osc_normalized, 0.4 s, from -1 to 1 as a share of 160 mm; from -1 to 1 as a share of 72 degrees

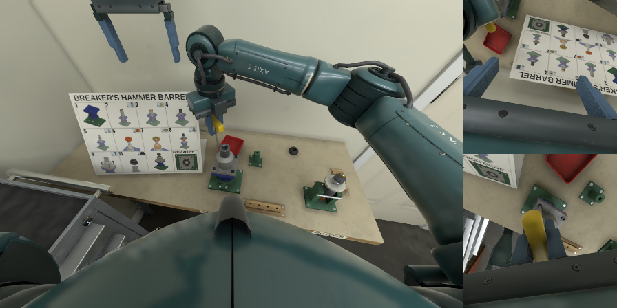R 461 50 225, 1 0 -100, 54 -84 1, 17. L 499 185 407, 0 0 -100, 0 100 0, 110. Base. Head 0 50. Camera 106 0 534, 64 0 -77, 0 -100 0

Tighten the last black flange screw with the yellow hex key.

[0.003, -0.017, -0.001, 0.003, -0.005, -0.650, 0.99, 0.000, 0.000, 0.000, 0.000, 0.000, 0.000, -1.00, 0.000, 0.000, 0.000, 0.000, 0.000]
